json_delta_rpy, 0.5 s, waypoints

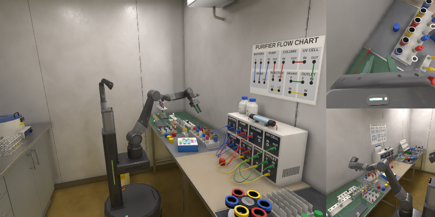R 721 2 200, 34 -42 -84, -82 -57 -4, 35. Base. Camera -127 -1663 683, 27 94 -23, 96 -29 -4

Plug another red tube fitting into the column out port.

{"arm": {"position": {"x": 105.7, "y": -2.6, "z": -54.2}, "rotation": {"roll": -1.4, "pitch": 0.9, "yaw": 4.1}}, "base": {"forward": 0.0, "left": -0.2, "turn_left": 0.0}}
